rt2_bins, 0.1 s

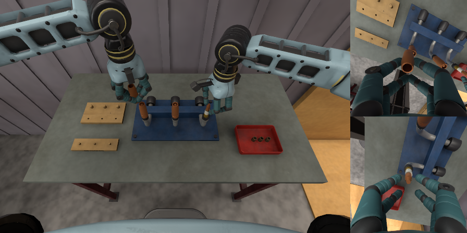R 462 -129 184, 0 0 -100, 96 28 0, 26, tips 19 -21 131, 19 21 131, -19 21 131, -19 -21 131. L 438 116 264, 0 0 -100, 38 -92 0, 16, tips 19 14 130, 19 -17 131, -19 -5 127, -19 5 127. Base. Head 0 57. Camera 125 0 632, 55 0 -84, 0 -100 0

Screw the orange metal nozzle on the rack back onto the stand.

0 128 128 128 128 128 128 215 128 130 128 128 126 128 128 126 128 128 130 128 128 128 128 128 128 128 252 128 128 128 128 128 128 128 128 128 128 128 128 128 128 128 128 128
